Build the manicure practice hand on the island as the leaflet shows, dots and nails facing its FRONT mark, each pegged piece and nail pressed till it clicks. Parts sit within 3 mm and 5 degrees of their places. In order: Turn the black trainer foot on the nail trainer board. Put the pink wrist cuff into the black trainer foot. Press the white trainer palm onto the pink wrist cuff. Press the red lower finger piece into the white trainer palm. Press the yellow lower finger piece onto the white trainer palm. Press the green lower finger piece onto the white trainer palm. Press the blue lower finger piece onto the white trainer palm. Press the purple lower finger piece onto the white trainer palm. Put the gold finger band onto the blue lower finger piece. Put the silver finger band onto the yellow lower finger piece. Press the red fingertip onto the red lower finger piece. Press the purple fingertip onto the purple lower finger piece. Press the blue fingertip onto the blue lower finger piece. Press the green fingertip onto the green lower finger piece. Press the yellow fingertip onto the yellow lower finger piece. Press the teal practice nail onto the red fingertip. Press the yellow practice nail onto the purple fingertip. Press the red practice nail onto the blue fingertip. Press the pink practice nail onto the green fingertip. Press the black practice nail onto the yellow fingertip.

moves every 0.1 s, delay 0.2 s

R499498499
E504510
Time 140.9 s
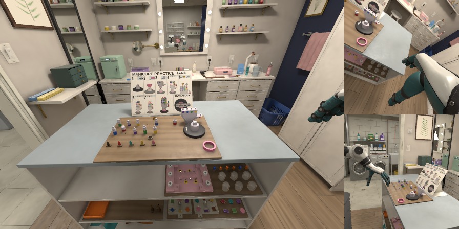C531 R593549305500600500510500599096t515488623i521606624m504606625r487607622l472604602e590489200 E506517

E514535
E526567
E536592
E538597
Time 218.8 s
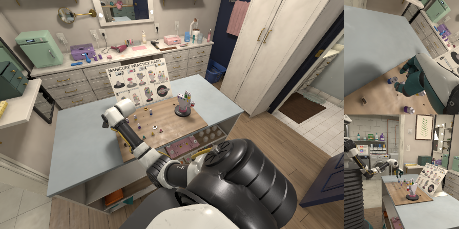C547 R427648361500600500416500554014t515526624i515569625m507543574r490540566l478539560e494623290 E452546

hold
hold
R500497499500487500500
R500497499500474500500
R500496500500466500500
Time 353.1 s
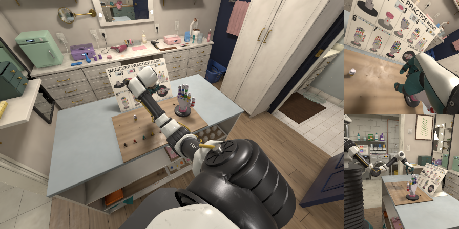C547 R469624398504600500486500599016t515525625i515568625m506544574r490540566l478539560e510614316 E452546

R455535487500485500500
R460537489500486500500
R470534491501488500500
R484527495501491500500
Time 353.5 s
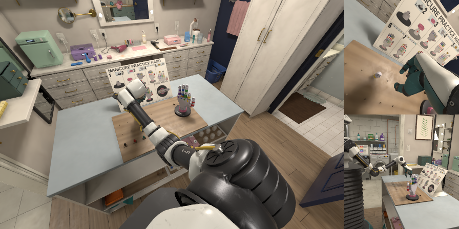C547 R450638393505600501464500593016t515525625i515568625m506544574r490540566l478539560e500616308 E452546

R495517497501494501500
hold
hold
R500498499
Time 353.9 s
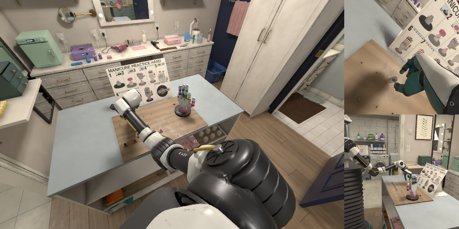C547 R442650391505600503451500587016t515525625i515568625m506544574r490540566l478539560e497617305 E452546

hold
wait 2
R500503500
R500509501500501499500
R500515501
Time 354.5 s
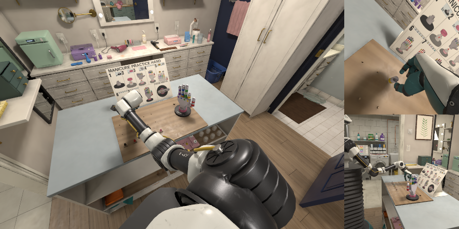C547 R442650391504600503451500587016t515525625i515568625m506544574r490540566l478539560e498617305 E452546

R499517500500500500500
R500517499
R500513498
R500506498
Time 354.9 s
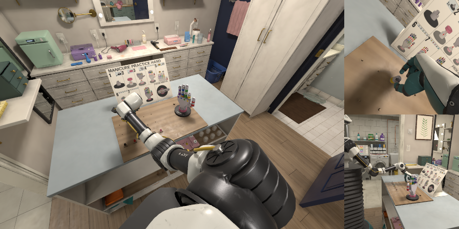C547 R442657392505600502451500587016t515525625i515568625m506544574r490540566l478539560e497617305 E452546

R500502498
hold
hold
hold
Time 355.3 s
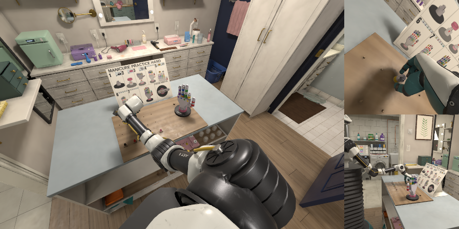C547 R442660392505600502451500587016t515525625i515568625m506544574r490540566l478539560e498617304 E452546

Rt500506500i500495500
hold
Rt500506500i501494500
Rt500506500i501494500
Rt500505500i501495500
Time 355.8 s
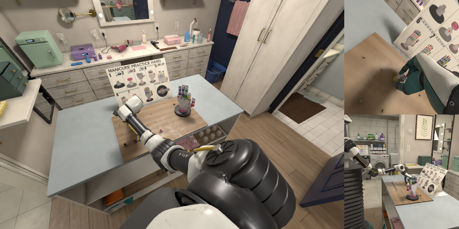C547 R442660392505600503451500587008t515531625i515563626m506544574r490540566l478539560e498617304 E452546

Rt500506498i500495498
Rt501516494i502484494m500500497r500500498l501500498
Rt503526489i505475489r500500497
Rt503529487i505472487m500500497l501500497
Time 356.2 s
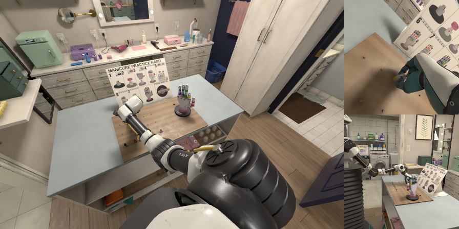C547 R442660392505600503451500587005t515532625i515562626m506544574r490540566l478539560e497617304 E452546

Rm500500497r500500497
R500494499t503528488m500500497r500500497l501500497
R500487499i505471486m500500497
R500476499m500500497r500500497l500500498
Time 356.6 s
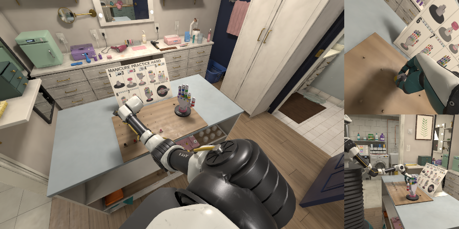C547 R442660392505600503451500587002t514535624i517561625m507544569r490540562l479539556e498617304 E452546

R501465498500501499500t505527488m500500497l500500498
R501453498
R501444499501502499500m500500497r500501498l500501498
R502438499501502498500
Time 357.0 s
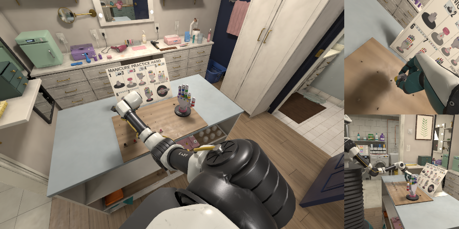C547 R442650392505600503452500588003t514535624i515561625m507544566r490540559l479539554e497617305 E452546

R504436498501503498500
R506436498501503497500t505527488m500501498r500501499l500501499
R508437498501503497500
R513438498501504496500
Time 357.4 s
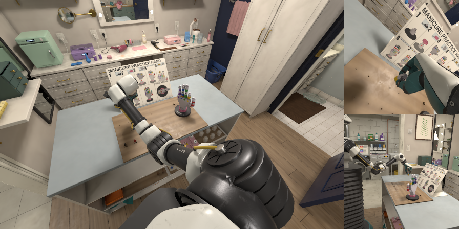C547 R443627392507600504455500589003t514535624i515561625m507544564r490541557l479540552e494612309 E452546

R519441497501506496500t505527488i505472487r499501499l500501499
R531451496502506495500
R544466495502506495500
R555481495502506495500
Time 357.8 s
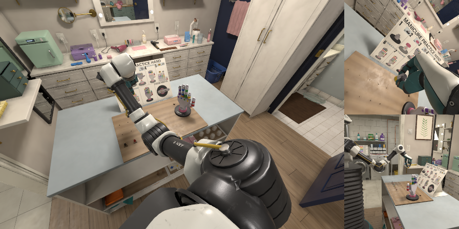C547 R451602391513599506461500592003t515535624i517561625m507545562r490542556l478542551e489603315 E452546

R560489496501505496500
R561493498501504496500
R562493501501503497500
R561492505501505498500
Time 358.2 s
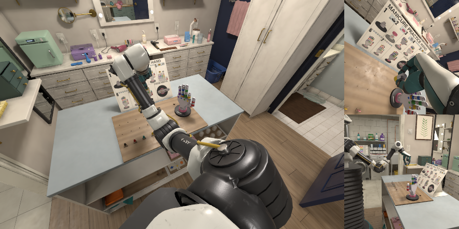C547 R474597390519598507468500595003t515535624i517561625m507545562r490542556l478542551e505607321 E452546

R560491509500508499500t506527488i504471486r500501500
R559491512500513501500
R559491516500519503500
R558491519501524505500
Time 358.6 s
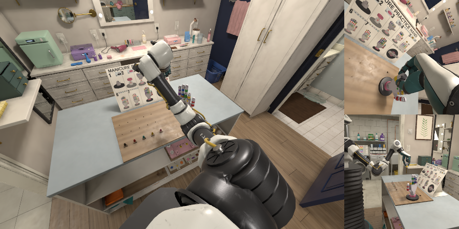C547 R495595393521598506475499597003t515535624i516561625m507545562r490543556l478542551e526605327 E452546

R557491523501527506500
R552498523501530506500
R544510522501533507500
R533526518501533507500
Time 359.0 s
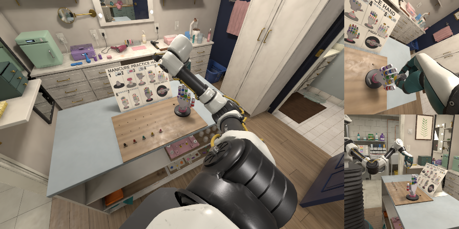C547 R520592402515599500513498599003t517534624i515561625m507545562r490543556l478542551e560586331 E452546

R522540512501528506500
R511543506501520504500
R505534501501512502500t502527489
R501519499501506501500
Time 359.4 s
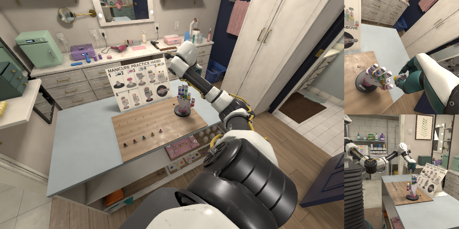C547 R529604408506600497547500588003t518534624i515561625m507545562r490543556l478542551e562587330 E452546

hold
hold
R499498499
hold
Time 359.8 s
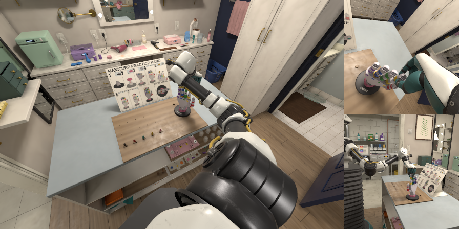C547 R530612408504600497554500584003t517534624i516561625m507545562r490543556l478542551e561592328 E452546

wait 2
R499501498500497500500t501528488
R497504498500494500500
R498505498500494500500
R499505498
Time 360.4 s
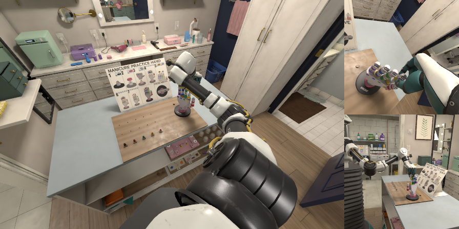C547 R530612408504600497552500586003t517534624i515561625m507545562r490543556l478542551e561592327 E452546

R500503498
R499501499
hold
hold
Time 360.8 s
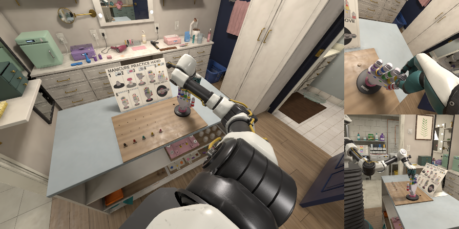C547 R529614408504600498548500588003t516534624i515561625m507545562r490543556l478542551e564591326 E452546

hold
R500502499500503500500
R499505498500504500500
R499508498500504500500
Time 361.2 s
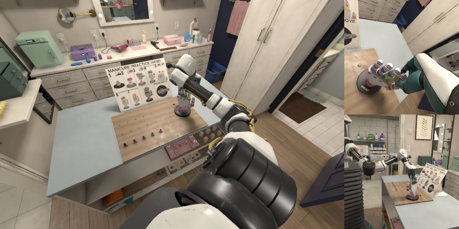C547 R529614408504600498549500587003t516534624i515561625m507545562r490543556l478542551e564591327 E452546

R500510498499502500500
R500511498
R500513498
hold
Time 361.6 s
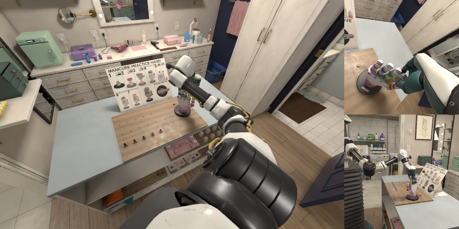C547 R530616408504600498552499586003t516534624i516561625m507545562r490543556l478542551e562593327 E452546

R499509498
hold
hold
R500502498
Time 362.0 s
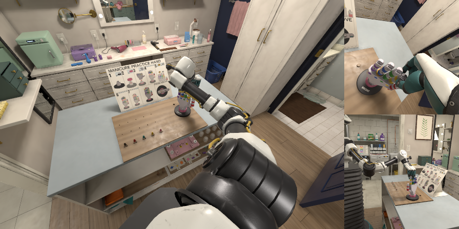C547 R530617409504600498552499586003t516534624i516560625m507545562r490543556l478542551e562594327 E452546

R500495499
R499495499
R499495498
hold
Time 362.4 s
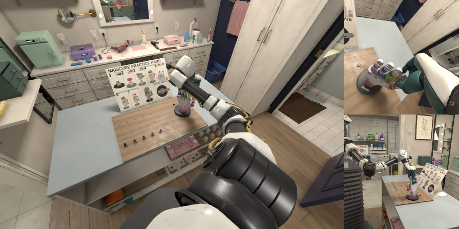C547 R530616408504600497552501586004t516534624i516560625m507545562r490543556l478542551e562593326 E452546

hold
hold
Rt501514495i503485495
Rt500499500i500499500
Rt500498500i500502500
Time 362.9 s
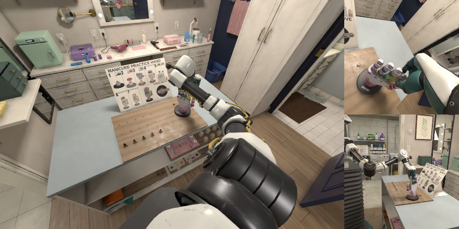C547 R529616407504600497552501585004t516534624i516560625m507545562r490543556l478542551e561593326 E452546

Rt500496500i499504500
Rt500492500i500506500m500500502r500499502l500499501
Ri500507500m500497504r500500504l501498505
Rt500496500i500503500m500499505r500499504l500499503
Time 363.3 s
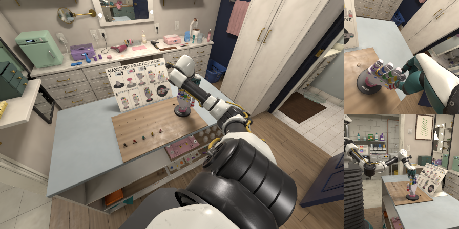C547 R529615408504600497552500585009t516531624i515565626m507545562r490543556l478542551e561593326 E452546

Rt499499500m500500506r500497504l501498505
R500496499m499500506r500498504l501499504
R500489499m499500506r500498504
R499480499m500499503r500500502
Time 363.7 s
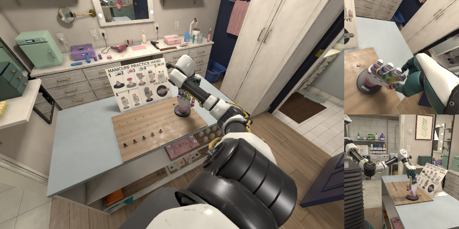C547 R529615408504600497552501585016t515525624i515569626m507544569r490540561l478540556e561593326 E452546

R499471499m500500502r500500502l500500502
R500469499
R500473499
R499481499
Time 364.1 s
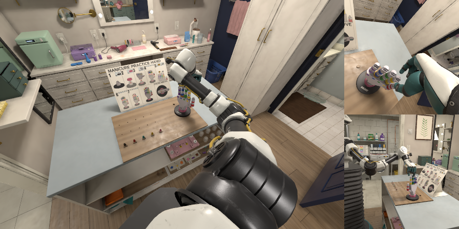C547 R529606408504600497552500585016t515525624i515569626m506543573r490540565l479539559e561590329 E452546

Rr500500501
hold
R500499498
hold
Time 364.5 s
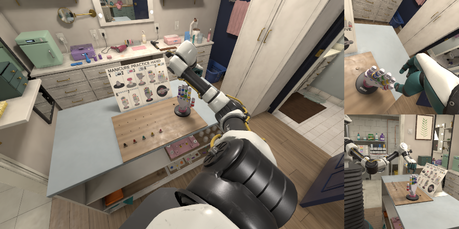C547 R529602408504600497552501585016t515525624i515569626m506543574r490540566l479539560e559589330 E452546

hold
B499501501
B494506510
B485516525
